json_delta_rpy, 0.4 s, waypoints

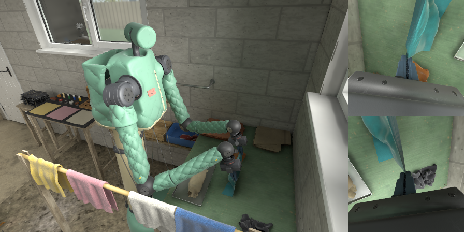R 695 -121 990, 32 0 -95, 95 0 32, 3. L 695 113 988, 32 0 -95, -95 0 -32, 3. Base. Camera 765 -1029 1974, -37 77 -53, 92 40 -6

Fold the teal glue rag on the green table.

{"right": {"position": {"x": 33.7, "y": -1.9, "z": -25.9}, "rotation": {"roll": -0.3, "pitch": 2.7, "yaw": 0.1}, "grip": 0.04}, "left": {"position": {"x": 33.6, "y": 1.8, "z": -25.7}, "rotation": {"roll": 0.1, "pitch": 2.5, "yaw": 0.4}, "grip": 0.04}}
